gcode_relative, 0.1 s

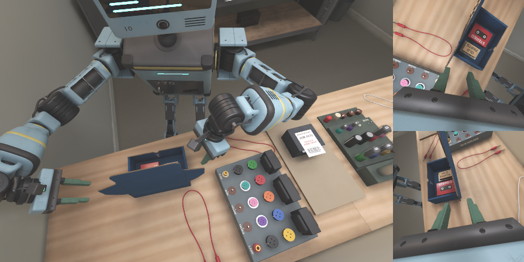R 639 -219 215, -17 65 -74, 97 24 -1, 40. L 508 139 236, 15 -30 -94, -85 -53 4, 40. Base. Camera 744 155 795, -50 -6 -86, -6 100 -3

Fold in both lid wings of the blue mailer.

T2 G91 G1 X8.8 Y2.0 Z-0.6 A-0.5 B-0.5 C-3.9 S40.0
